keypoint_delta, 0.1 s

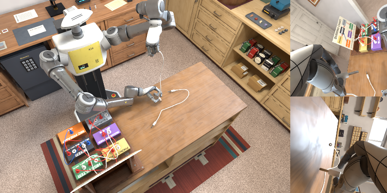R 130 1243 812, 77 43 -47, 58 -19 79, 12, tips 16 31 122, 18 71 123, 7 47 80, -11 43 71. L 62 788 808, 23 97 -7, 29 0 96, 2, tips 17 -37 122, 19 -62 124, 7 -49 67, -11 -47 60. Base. Camera 1288, 1 83 55, 100 -2 0

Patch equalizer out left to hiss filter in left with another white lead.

R503501497503498503498500496t500500500i500500500m500500500r500500500 L499500499499500496501500505t500494498i501505497m500500500r500500500 B500500500
